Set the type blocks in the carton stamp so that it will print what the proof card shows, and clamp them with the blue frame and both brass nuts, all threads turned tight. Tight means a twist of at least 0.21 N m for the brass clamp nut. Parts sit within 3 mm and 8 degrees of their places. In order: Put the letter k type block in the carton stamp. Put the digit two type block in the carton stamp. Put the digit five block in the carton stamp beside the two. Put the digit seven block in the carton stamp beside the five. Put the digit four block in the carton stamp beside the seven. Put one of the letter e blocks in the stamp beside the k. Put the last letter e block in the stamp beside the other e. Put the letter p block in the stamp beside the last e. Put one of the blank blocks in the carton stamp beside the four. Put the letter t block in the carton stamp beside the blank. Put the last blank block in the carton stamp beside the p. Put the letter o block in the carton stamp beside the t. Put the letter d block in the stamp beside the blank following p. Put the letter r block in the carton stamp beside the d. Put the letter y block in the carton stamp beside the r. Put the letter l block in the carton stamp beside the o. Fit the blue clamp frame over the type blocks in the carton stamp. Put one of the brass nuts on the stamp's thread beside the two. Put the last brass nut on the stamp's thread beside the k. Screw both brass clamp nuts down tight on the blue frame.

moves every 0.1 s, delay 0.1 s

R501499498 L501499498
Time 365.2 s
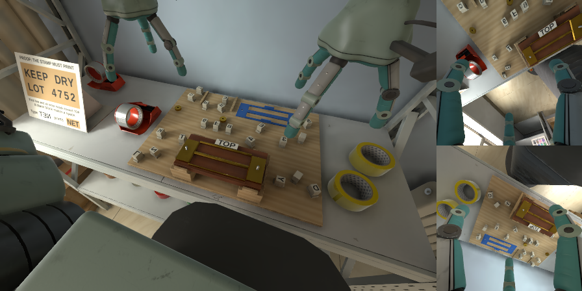C550 R544546311500600500408500538142t500418647i571541647m429541647e602508278 L462546350500600500593500462142t500582647i571459647m429459647e402514325 E522550

B501504501
B505516504
B510531507
R494499503 L494501503 B513543510
B515549512
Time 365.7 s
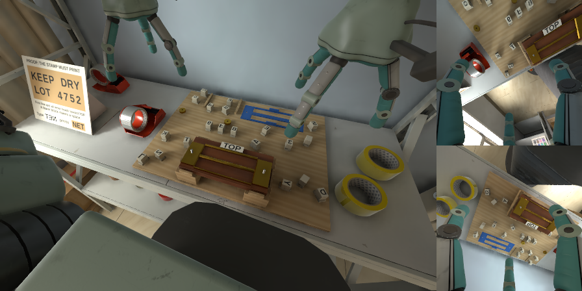C550 R543546311499600500408499538142t500418647i571541647m429541647e602508278 L461545351499600500592501462142t500582647i571459647m429459647e402514326 E522550

B515549512
B513542511
B509530507
B504514504
hold
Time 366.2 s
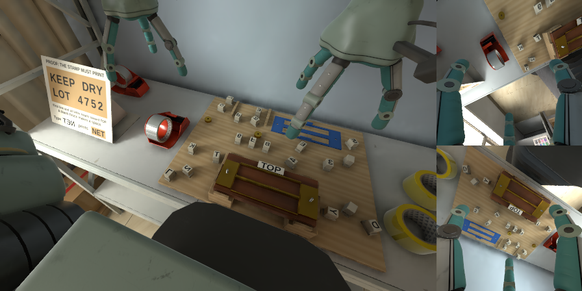C551 R545546310501600499408501538142t500418647i571541647m429541647e606508275 L463546349501600499592499462142t500582647i571459647m429459647e406514323 E522550

hold
hold
hold
hold
hold
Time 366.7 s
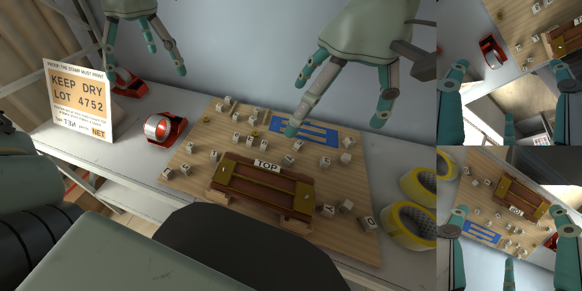C550 R543546311500600500408500538142t500418647i571541647m429541647e602508278 L462546350500600500593500462142t500582647i571459647m429459647e402514326 E522550

hold
hold
hold
hold
hold
